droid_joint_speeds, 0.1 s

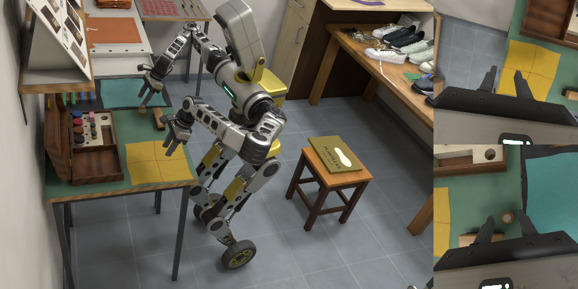R joints 94 97 -103 141 -118 66 50, 351 -333 889, 47 0 -88, 0 -100 0, 50. L joints 113 43 -100 123 -94 79 71, 420 121 985, 37 -6 -93, -17 -99 0, 38. Torso joints 352. Base. Camera 885 1103 1965, -43 -63 -65, -88 46 14

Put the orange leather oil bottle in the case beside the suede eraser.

[-0.23, -0.06, -0.20, -0.06, -0.37, -0.26, 0.16, 0.54, 0.00, 0.00, 0.00, 0.00, 0.00, 0.00, 0.00, 0.65, 0.000, 0.000, 0.000, 0.00]
